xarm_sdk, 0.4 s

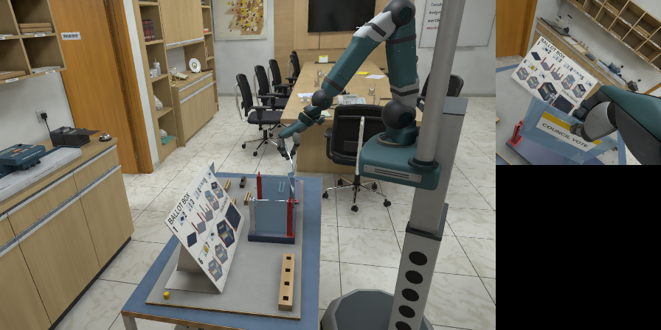R 376 259 328, -4 13 -99, 89 45 2, 0, tips 11 39 123, 22 50 125, 4 52 125. Base. Camera -136 1274 807, 52 -75 -41, -83 -55 -4
arm.set_servo_cartesian([376.1, 259.2, 328.3, 178.9, -7.6, 116.7])
arm.set_gripper_position(0)
arm.move_thumb(10.7, 39.3, 123.5)
arm.move_index(22.1, 50.0, 124.7)
arm.move_middle(3.7, 52.2, 125.3)
base.move(0.0, 0.0, 0.0)

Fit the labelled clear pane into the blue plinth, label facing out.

arm.set_servo_cartesian([376.2, 259.1, 322.1, 178.9, -7.5, 116.5])
arm.move_thumb(17.1, 64.0, 113.5)
arm.move_index(20.3, 38.7, 119.9)
arm.move_middle(4.6, 39.7, 118.9)
base.move(0.2, 0.0, 0.0)
